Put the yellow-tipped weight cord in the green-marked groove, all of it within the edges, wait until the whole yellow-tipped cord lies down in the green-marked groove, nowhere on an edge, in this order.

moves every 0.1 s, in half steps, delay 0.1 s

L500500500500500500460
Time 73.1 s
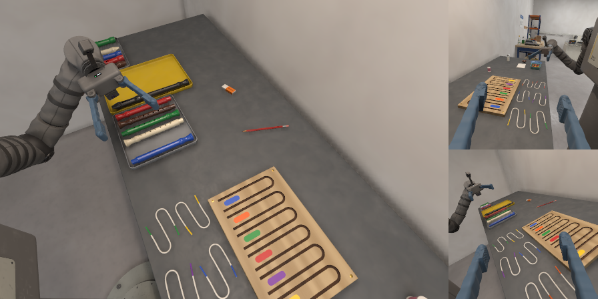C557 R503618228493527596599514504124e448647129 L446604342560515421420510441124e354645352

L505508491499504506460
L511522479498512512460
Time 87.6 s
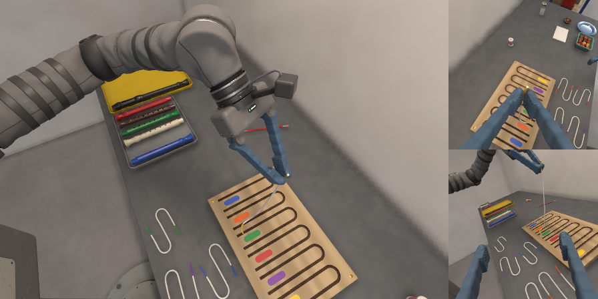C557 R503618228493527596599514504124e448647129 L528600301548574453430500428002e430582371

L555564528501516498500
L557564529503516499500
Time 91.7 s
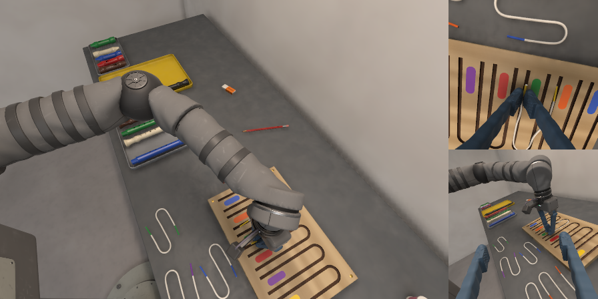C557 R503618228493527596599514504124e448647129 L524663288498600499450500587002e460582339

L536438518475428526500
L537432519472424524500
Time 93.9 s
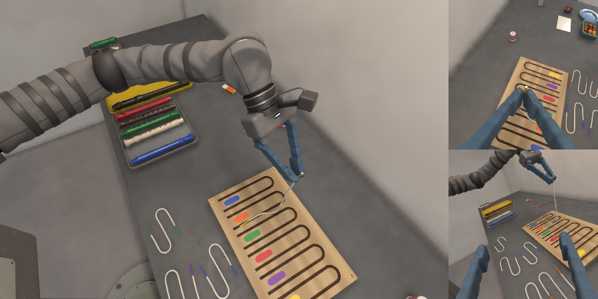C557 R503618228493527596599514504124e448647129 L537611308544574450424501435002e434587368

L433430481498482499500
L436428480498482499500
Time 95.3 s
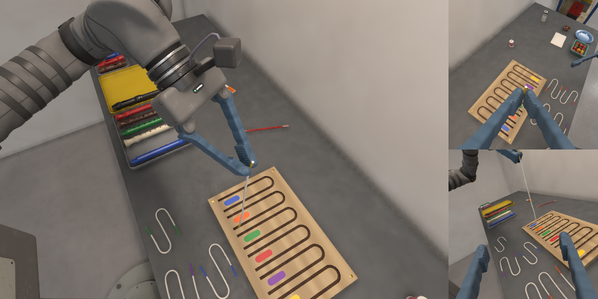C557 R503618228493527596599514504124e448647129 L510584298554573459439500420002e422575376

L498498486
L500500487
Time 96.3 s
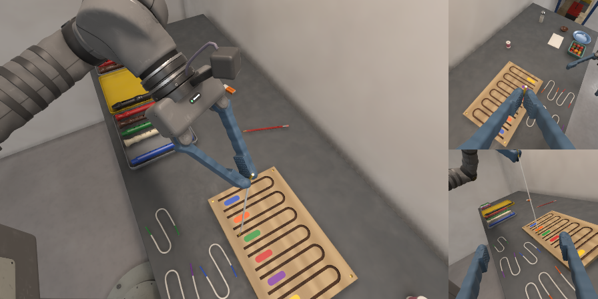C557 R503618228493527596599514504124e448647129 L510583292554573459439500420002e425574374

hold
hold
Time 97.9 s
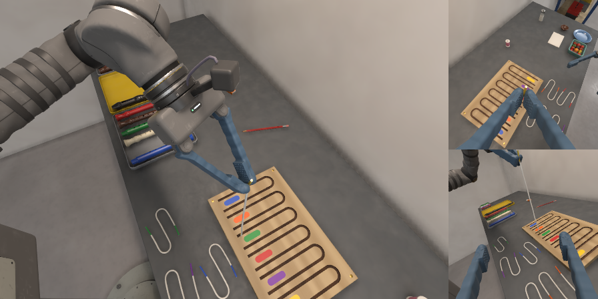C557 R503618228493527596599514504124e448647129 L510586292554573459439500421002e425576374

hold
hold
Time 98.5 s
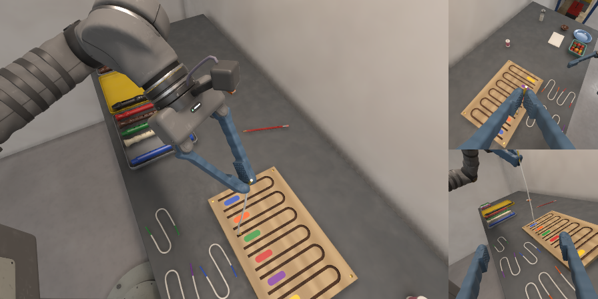C557 R503618228493527596599514504124e448647129 L510586292554573459439500421002e425576374

hold
hold
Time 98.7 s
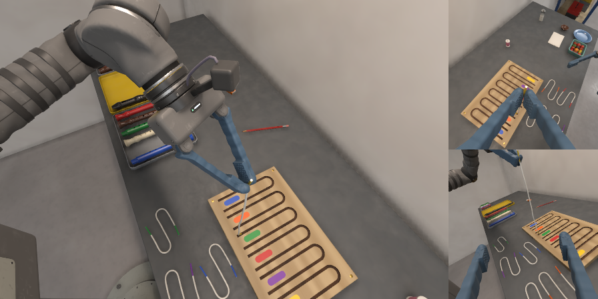C557 R503618228493527596599514504124e448647129 L510586292554573459439500421002e425576374

hold
hold
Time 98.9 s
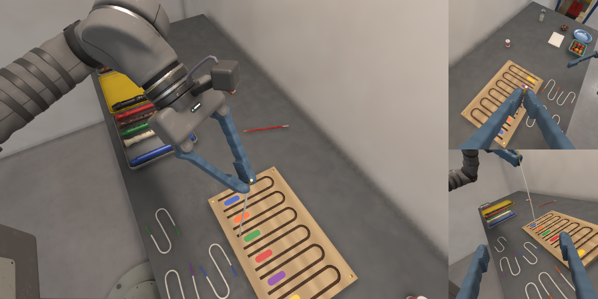C557 R503618228493527596599514504124e448647129 L510586292554573459439500421002e425576374

hold
hold
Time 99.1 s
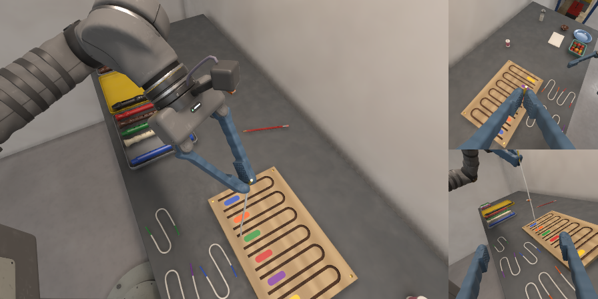C557 R503618228493527596599514504124e448647129 L510586292554573459439500421002e425576374

L505498503
L511496506
L516498508
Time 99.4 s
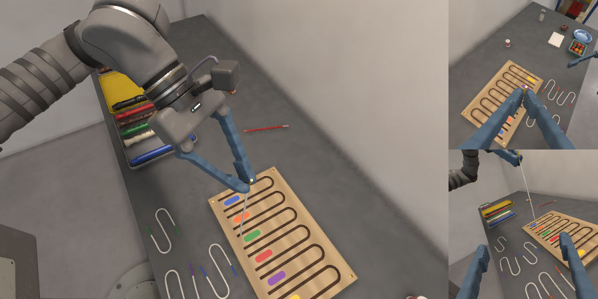C557 R503618228493527596599514504124e448647129 L510586292554573459439500420002e425576374

L520500510
L523502512
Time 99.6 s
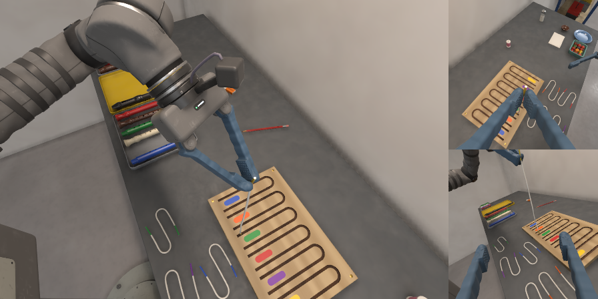C557 R503618228493527596599514504124e448647129 L511586293554573459439500421002e425576374

L528504515
L536512518500502500500
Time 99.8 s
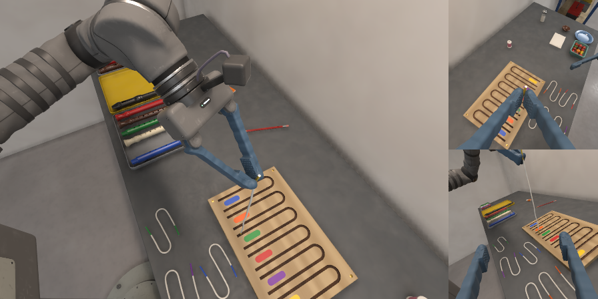C557 R503618228493527596599514504124e448647129 L513586294554573459439500421002e426576374

L541522521500506500500
L546538524500510500500
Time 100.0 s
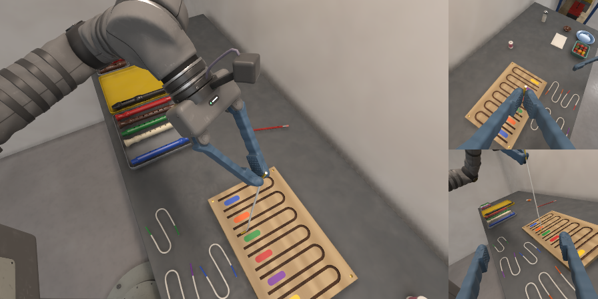C557 R503618228493527596599514504124e448647129 L516587295554573459439500421002e427576373

L550552526500514500500
L553562528502516501500
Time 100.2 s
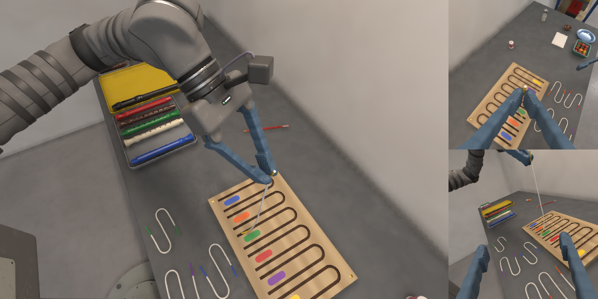C557 R503618228493527596599514504124e448647129 L520589297552573457437500423002e428578373

L555568528502516501500
L555566528502516501500
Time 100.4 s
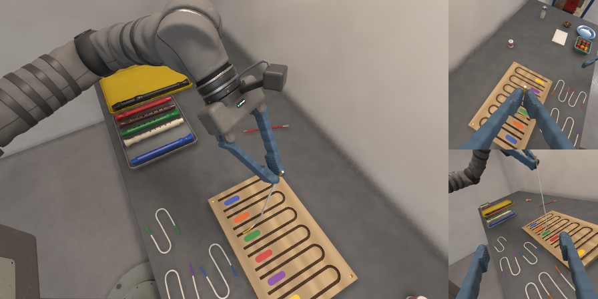C557 R503618228493527596599514504124e448647129 L525595299550574454433500426002e429581372

L554566530502514501500
L555564528501516498500
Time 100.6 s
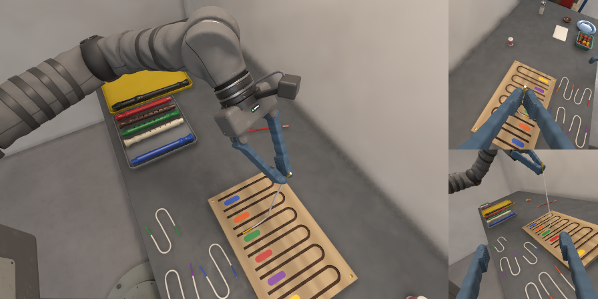C557 R503618228493527596599514504124e448647129 L530601302547574452429500429002e431583371

L555564528503514499500
L555562528502516501500
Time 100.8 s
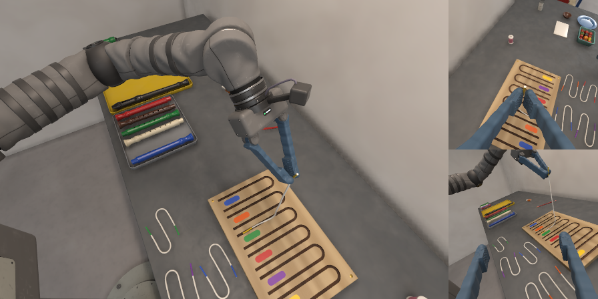C557 R503618228493527596599514504124e448647129 L534606304544575450426500433002e433585369

L553562528502514501500
L551558524502514501500
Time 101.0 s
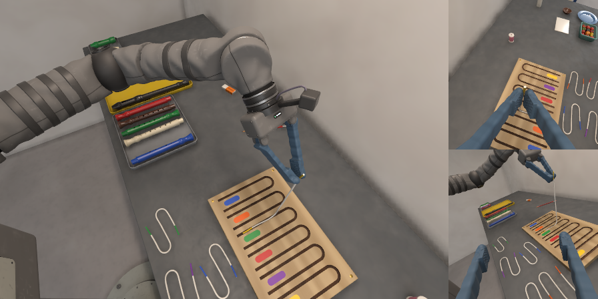C557 R503618228493527596599514504124e448647129 L539612307542575448422500437002e436587366

L548554520503512499500
L545548510503512499500
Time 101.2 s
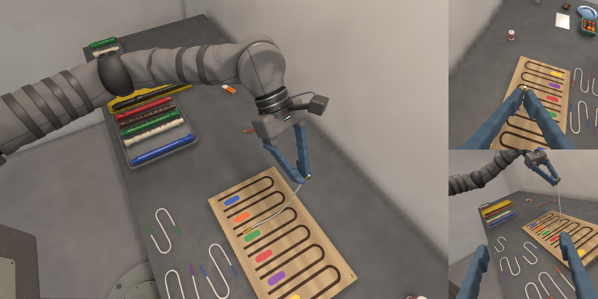C557 R503618228493527596599514504124e448647129 L544617309539575446420499441002e440588363

L541542499503512499500
L535538484504518502500
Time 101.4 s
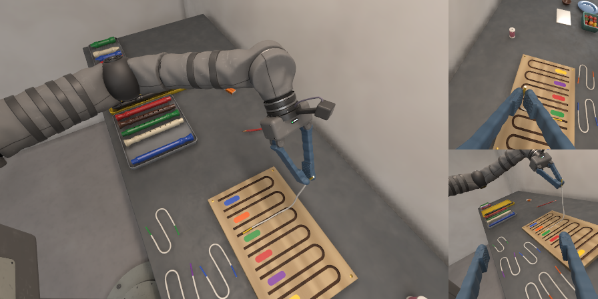C557 R503618228493527596599514504124e448647129 L548622310537575445417500444002e443589360

L525538473507524504500
L513536457509530505500
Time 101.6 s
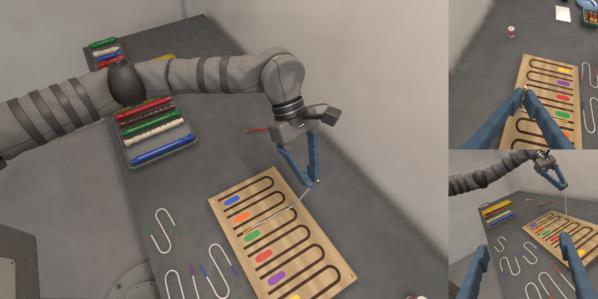C557 R503618228493527596599514504124e448647129 L551625310534576444415500448002e447589356

L500536448510534503500
L483536446510536503500
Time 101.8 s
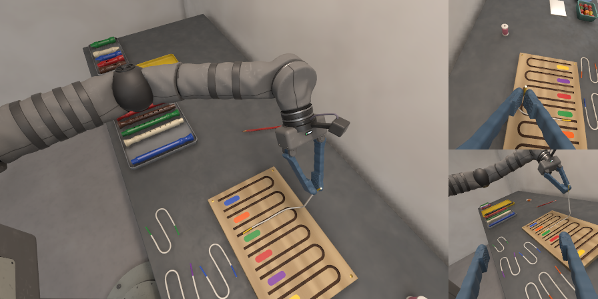C557 R503618228493527596599514504124e448647129 L553629306528577443410500456002e452587350

L467536451512536504500
L453536464512536504500
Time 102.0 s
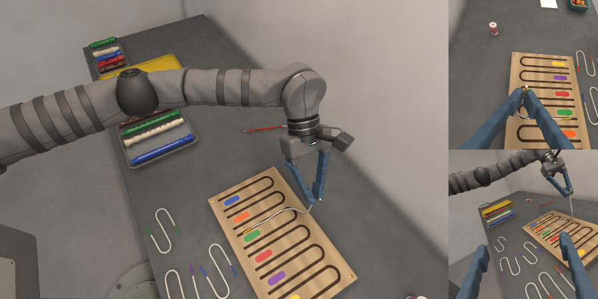C557 R503618228493527596599514504124e448647129 L552632301521579443406500466002e455587346

L445536476512536504500
L442536486514542503500
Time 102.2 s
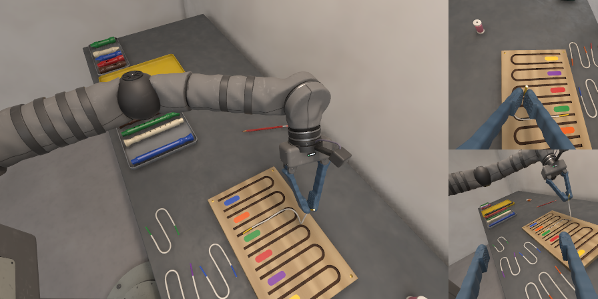C557 R503618228493527596599514504124e448647129 L548635298514582444403501476002e456587344

L444538491519548503500
L451538490527558500500
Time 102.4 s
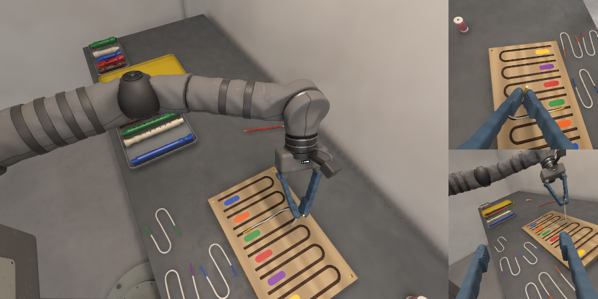C557 R503618228493527596599514504124e448647129 L543638296507584446401501488002e456587345

L459538488530562498500
L464534483531566496500
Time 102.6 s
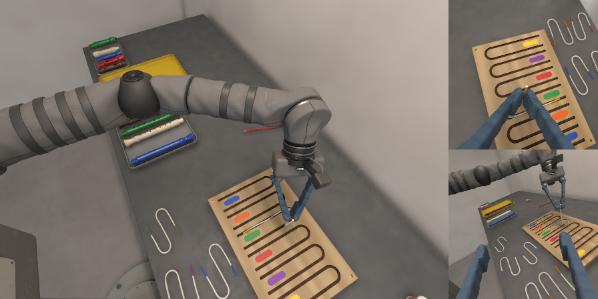C557 R503618228493527596599514504124e448647129 L539642295499587451400501504002e457585343

L464536482533566492500
L466540483532566490500
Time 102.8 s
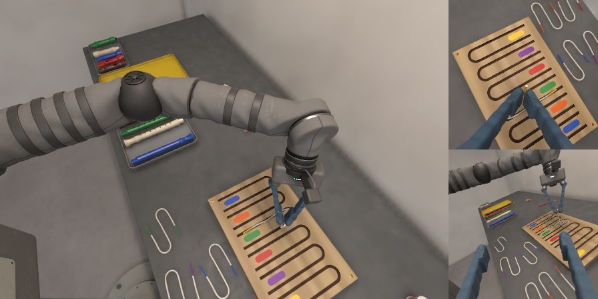C557 R503618228493527596599514504124e448647129 L535645294491592461403501524002e460583339

L466548483530566486500
L468554483527566482500e502504496
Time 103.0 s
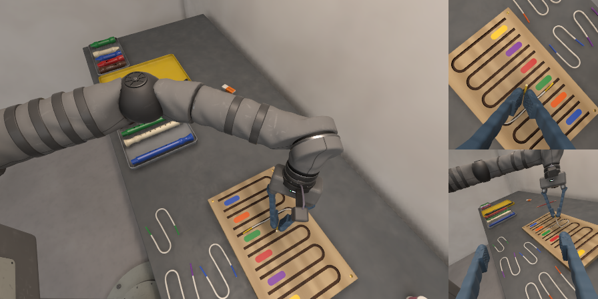C557 R503618228493527596599514504124e448647129 L532648292487595472410501543002e461581336

L468560483526568480500
L470560484523568478500
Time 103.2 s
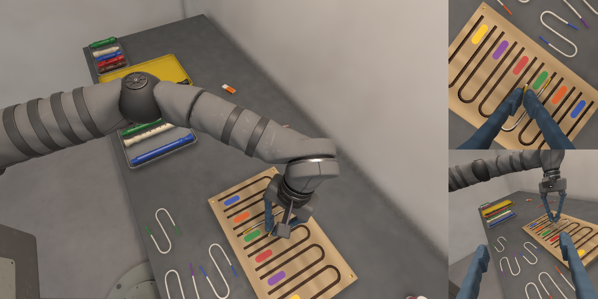C557 R503618228493527596599514504124e448647129 L529653291488598483420500560001e462580336

L472554485519564476500
L472540485512546481500
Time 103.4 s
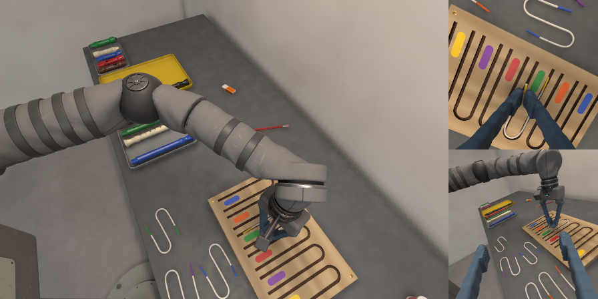C557 R503618228493527596599514504124e448647129 L527658290492599493435500576001e461581337

L473524486506528488500
L483512489
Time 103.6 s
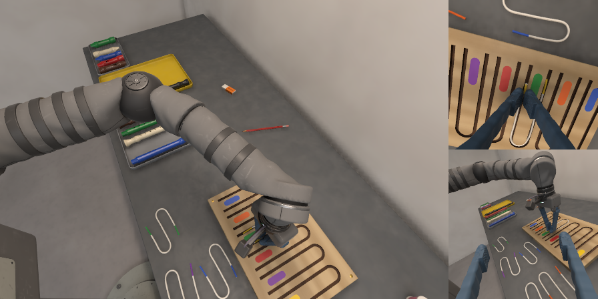C557 R503618228493527596599514504124e448647129 L524662289498600499449500586001e460582339

hold
L496502498
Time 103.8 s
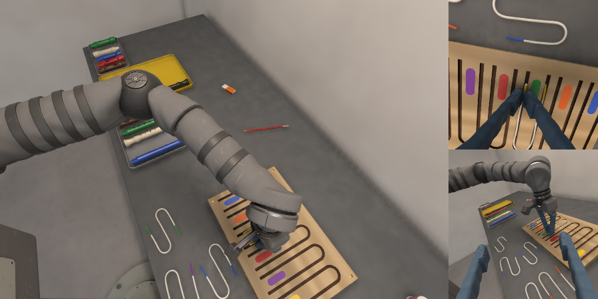C557 R503618228493527596599514504124e448647129 L522664287501600500453500588001e459582340

hold
hold
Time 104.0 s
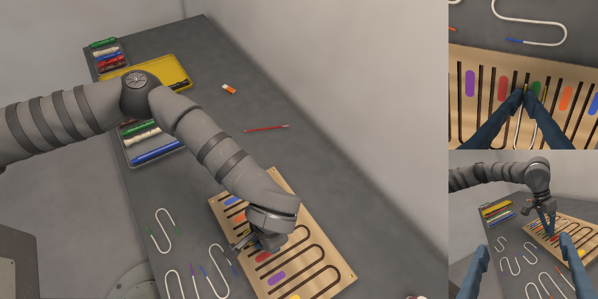C557 R503618228493527596599514504124e448647129 L522664287500600500453500588001e459582340

L500500500500502500514
hold
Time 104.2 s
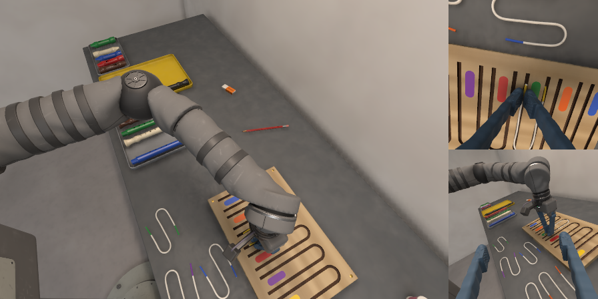C557 R503618228493527596599514504124e448647129 L522664287500600500453500588001e459582340

hold
hold
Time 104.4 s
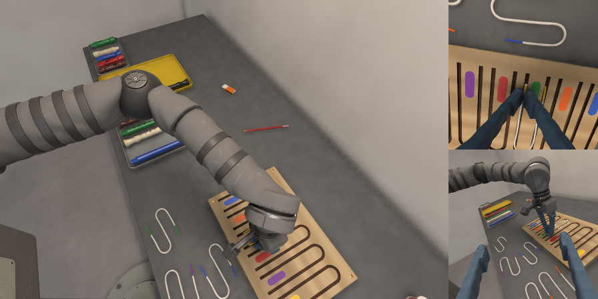C557 R503618228493527596599514504124e448647129 L522664287500600500454500589001e459582340

hold
hold
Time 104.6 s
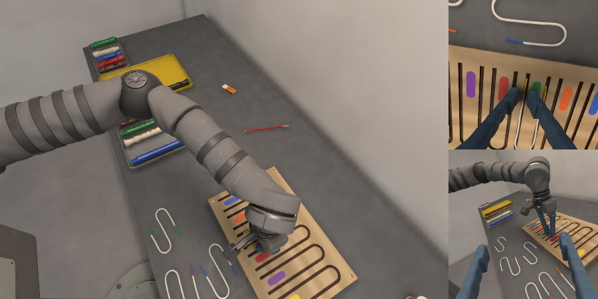C557 R503618228493527596599514504124e448647129 L522664287500600500454500589015e459582340

L499500502
L501490503
L501478503500500500525
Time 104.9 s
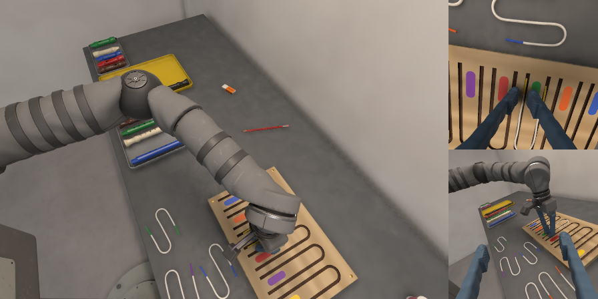C557 R503618228493527596599514504124e448647129 L522664287500600500454500589015e459582340

L502464501500500491500
L500454500500500482500
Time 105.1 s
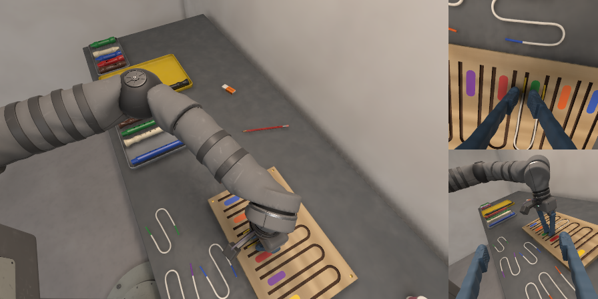C557 R503618228493527596599514504124e448647129 L522662287500600500454500589016e459581340

L496436500499500468500
L491418500497500458500e453474568
